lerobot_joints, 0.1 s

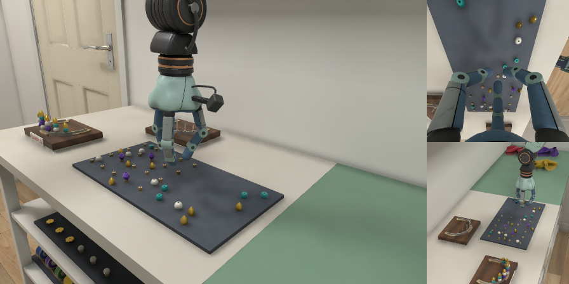R joints 5 27 118 3 28 -157, 413 -31 83, 0 1 -100, -87 49 0, 23, tips 0 -19 147, 17 10 147, -16 10 146. Torso joints 286. Base. Camera 57 -414 303, 72 60 -35, 65 -76 4
{"j1.pos": 4.5, "j2.pos": 26.8, "j3.pos": 118.1, "j4.pos": 2.9, "j5.pos": 27.9, "j6.pos": -157.4, "grip.pos": 16, "thumb_x.pos": 0.0, "thumb_y.pos": -19.5, "thumb_z.pos": 146.9, "index_x.pos": 16.6, "index_y.pos": 9.7, "index_z.pos": 146.5, "middle_x.pos": -16.5, "middle_y.pos": 9.5, "middle_z.pos": 146.3, "t1.pos": 286.3, "forward.pos": 0.0, "left.pos": 0.0, "turn_left.pos": 0.0}

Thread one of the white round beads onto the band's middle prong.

{"j1.pos": 9.4, "j2.pos": 26.2, "j3.pos": 123.4, "j4.pos": 3.8, "j5.pos": 22.8, "j6.pos": -158.7, "grip.pos": 16, "thumb_x.pos": 0.0, "thumb_y.pos": -19.5, "thumb_z.pos": 146.8, "index_x.pos": 16.8, "index_y.pos": 9.7, "index_z.pos": 146.5, "middle_x.pos": -16.5, "middle_y.pos": 9.6, "middle_z.pos": 146.2, "t1.pos": 286.3, "forward.pos": -0.1, "left.pos": 0.2, "turn_left.pos": 0.0}
